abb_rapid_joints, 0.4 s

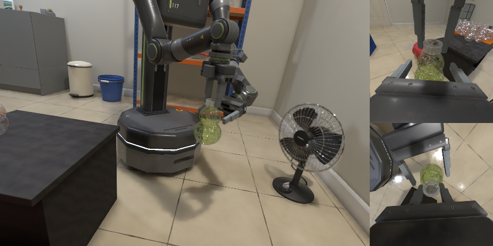R joints 28 -4 83 -2 -111 -76, 542 -159 166, 0 0 -100, 99 -10 0, 41. L joints 35 -12 29 79 -62 -114, 539 -143 115, 9 -97 -24, -100 -9 0, 100. Torso joints 452. Camera 985 -634 326, -72 60 -36, 60 79 11
T_ROB_R: MoveAbsJ [28.4,-4.1,83.2,-2.3,-110.6,-76.3], vmax, fine, tool0;
T_ROB_R: g_MoveTo 41.1;
T_ROB_L: MoveAbsJ [34.7,-12.4,28.6,79.1,-62.2,-114.1], vmax, fine, tool0;
T_ROB_L: g_MoveTo 99.6;
Set_torso [451.9];

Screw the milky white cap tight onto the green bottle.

T_ROB_R: MoveAbsJ [28.5,-6.7,82.9,-4.5,-110.3,-75.7], vmax, fine, tool0;
T_ROB_R: g_MoveTo 31.4;
T_ROB_L: MoveAbsJ [34.7,-12.4,28.5,79.2,-62.2,-114.1], vmax, fine, tool0;
